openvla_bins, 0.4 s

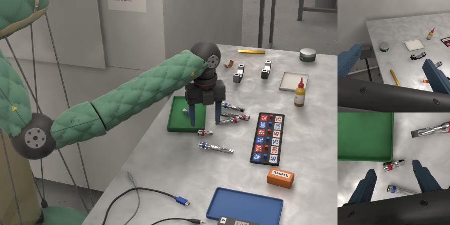R 109 23 1428, 4 85 52, 99 -12 11, 65. L 270 -562 1855, 69 64 -32, -70 48 -53, 110. Camera 816, -5 -85 -52

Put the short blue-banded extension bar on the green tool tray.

130 150 136 128 129 129 150 128 128 128 128 128 128 255
